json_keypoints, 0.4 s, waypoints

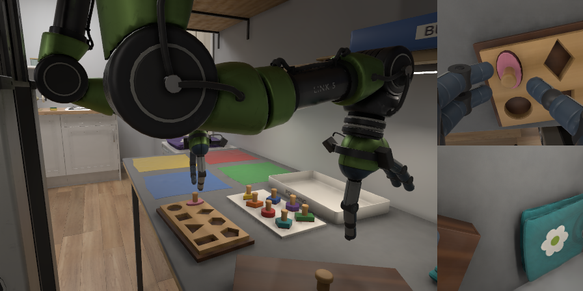R 481 -221 947, 48 0 -88, 88 0 48, 126, tips 0 -75 146, 12 74 147, -12 74 147. L 300 190 888, 1 2 -100, -22 -98 -2, 29, tips 0 23 146, 12 -23 146, -12 -23 146. Base. Camera 26 -508 1147, 43 88 -20, 90 -43 1
{"right": {"points": [423.8, -221.1, 1052.6, 417.1, -221.2, 912.3, 545.4, -221.2, 982.2], "thumb": [0.0, -74.8, 145.6], "index": [11.5, 73.6, 146.8], "middle": [-11.5, 73.6, 146.7]}, "left": {"points": [298.6, 187.5, 1007.5, 294.8, 165.8, 887.0, 305.5, 214.1, 888.1], "thumb": [0.0, 23.5, 145.8], "index": [11.5, -22.9, 146.3], "middle": [-11.5, -23.3, 146.3]}, "base": [0.0, 0.0, 0.000]}

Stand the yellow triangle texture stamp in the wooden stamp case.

{"right": {"points": [424.6, -220.8, 1052.2, 417.9, -221.0, 911.9, 546.1, -221.0, 981.8]}, "left": {"points": [456.6, 185.9, 1002.2, 447.3, 163.4, 882.1, 465.5, 209.5, 882.3], "thumb": [0.0, 23.3, 145.8], "index": [11.5, -23.6, 146.2], "middle": [-11.5, -23.5, 146.4]}}
